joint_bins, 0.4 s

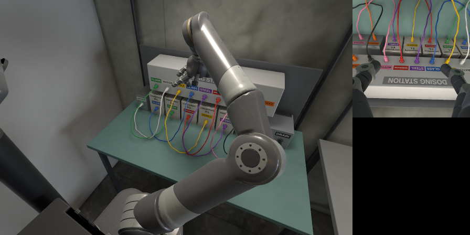R joints 63 50 121 93 -98 114 -86, 576 38 1241, 40 5 -91, -11 99 1, 120, tips 0 -73 176, 30 124 157, 0 70 178, -30 124 157. Torso joints 675. Base. Camera -73 -213 1648, 65 40 -65, 50 -86 -2

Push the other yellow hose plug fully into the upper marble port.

129 128 129 128 128 128 128 202 128 128 128 128 128 128 128 128 128 128 128 128 128 128 128 128
